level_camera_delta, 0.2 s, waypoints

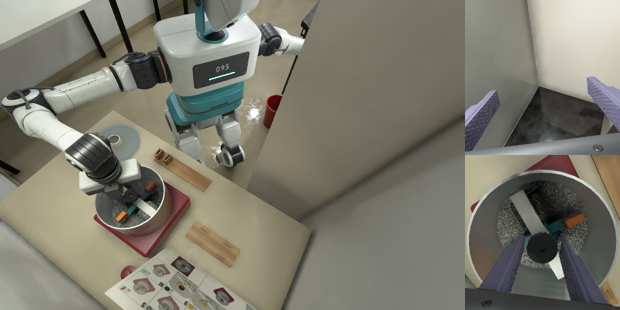R -254 653 214, 0 100 0, 94 0 34, 51. L 468 490 567, -7 52 -85, -100 -6 5, 128. Base. Camera 1627, 7 87 49, 100 -8 0

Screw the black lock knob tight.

R500500500501458500500 L500501499 B500500500
